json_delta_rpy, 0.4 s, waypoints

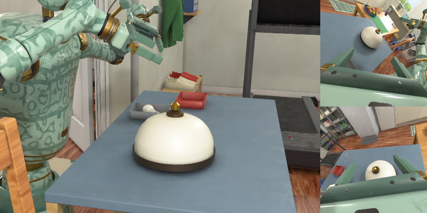R 526 -244 337, 80 39 -46, 34 -92 -18, 110. L 417 207 290, 38 -81 -44, -72 -56 41, 110. Base. Camera 736 -1358 526, -16 94 -29, 98 17 2

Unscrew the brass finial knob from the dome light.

{"right": {"position": {"x": 6.5, "y": 9.1, "z": -12.1}, "rotation": {"roll": 4.6, "pitch": 10.3, "yaw": -5.2}, "grip": 0.90}, "left": {"position": {"x": 12.4, "y": -34.4, "z": 3.2}, "grip": 0.92}, "base": {"forward": 0.0, "left": -0.1, "turn_left": 0.0}}
